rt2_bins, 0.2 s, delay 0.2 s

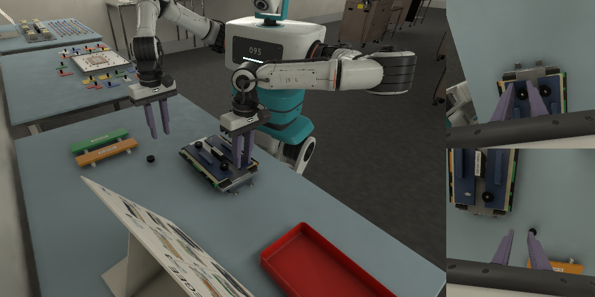R 509 -102 959, -1 0 -100, 98 -22 -1, 32. L 415 155 918, 0 0 -100, 98 -22 0, 29. Base. Camera 914 506 1404, -62 -52 -59, -65 76 0

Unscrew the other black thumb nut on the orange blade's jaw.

0 128 128 128 128 128 128 192 122 110 128 128 128 128 198 128 128 128
